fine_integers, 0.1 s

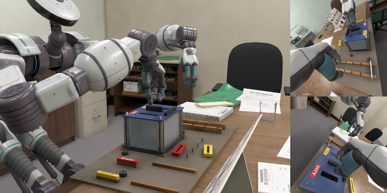R 658 -26 946, 1 2 -100, 5 100 2, 33, tips 21 31 153, 34 85 155, 9 85 155. L 691 287 953, 0 0 -100, -57 82 0, 33, tips 21 -31 153, 34 -84 154, 9 -84 154. Base. Camera 1177 -1154 1223, -43 88 -21, 90 44 -1
65836,-2642,94626,828,31282,242,3328,2148,3130,15288,3378,8503,15484,931,8493,15473,69108,28716,95331,-9453,29948,17,3251,2088,-3146,15268,3365,-8436,15417,945,-8440,15418,0,0,0

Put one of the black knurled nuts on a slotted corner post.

66217,-7245,95126,2881,31238,225,3366,2162,3089,15293,3375,8514,15482,928,8504,15470,66803,26120,93331,-11901,29063,19,3318,2099,-3118,15298,3364,-8508,15417,942,-8439,15420,-18,2,0
